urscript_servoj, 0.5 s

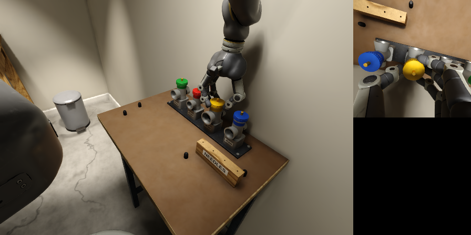R joints 25 49 20 93 -33 51 -94, 630 -103 132, -4 3 -100, 11 99 2, 46, tips 0 -32 175, 30 21 175, 0 37 178, -30 22 176. Torso joints 887. Camera 118 -279 458, 65 45 -61, 58 -81 3
servoj([0.4403, 0.8500, 0.3463, 1.6316, -0.5823, 0.8894, -1.6381])
rq_move(178)
set_thumb([0.000, -0.032, 0.175])
set_index([0.030, 0.021, 0.175])
set_middle([0.000, 0.037, 0.178])
set_ring([-0.030, 0.022, 0.176])
set_torso([0.887])

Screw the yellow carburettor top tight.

servoj([0.2747, 0.7928, 0.1054, 1.6870, -0.2502, 0.7720, -0.6404])
rq_move(203)
set_thumb([0.000, -0.003, 0.164])
set_index([0.030, 0.016, 0.174])
set_middle([0.000, 0.011, 0.172])
set_ring([-0.030, 0.015, 0.173])
